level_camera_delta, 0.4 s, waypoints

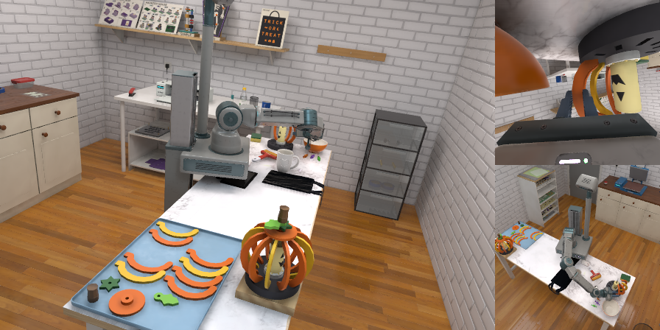R 379 643 2164, -37 33 87, -92 -5 -38, 19. Base. Camera 738, 4 38 92, 99 -11 0

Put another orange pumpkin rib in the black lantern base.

R499500500499500500514 B500500500
